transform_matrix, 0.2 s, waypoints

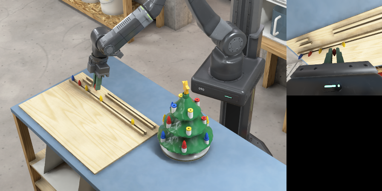R 491 -414 78, 17 -11 -98, 53 85 0, 12. Base. Camera 1756 582 1298, -67 -41 -63, -49 87 -4
matrix: -0.828 0.534 0.174 0.491 0.522 0.846 -0.111 -0.414 -0.206 -0.002 -0.978 0.078; gripper: 0.012
base: 0.000 0.000 0.000

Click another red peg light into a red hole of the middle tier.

matrix: -0.803 0.570 0.174 0.489 0.556 0.822 -0.124 -0.375 -0.214 -0.003 -0.977 0.107; gripper: 0.000
